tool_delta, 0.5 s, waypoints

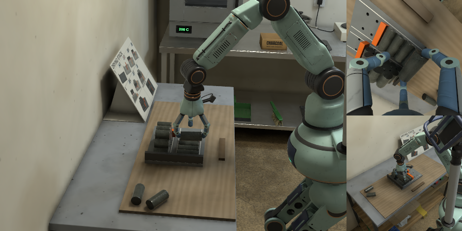R 82 856 1602, 0 99 14, 0 14 -99, 81, tips 0 -43 146, 46 23 147, -45 23 147. Base. Camera 993, 1 44 90, 100 -2 0

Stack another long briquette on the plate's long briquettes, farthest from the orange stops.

R494479508501501512486t500500500i492499499m509498499 B500500500
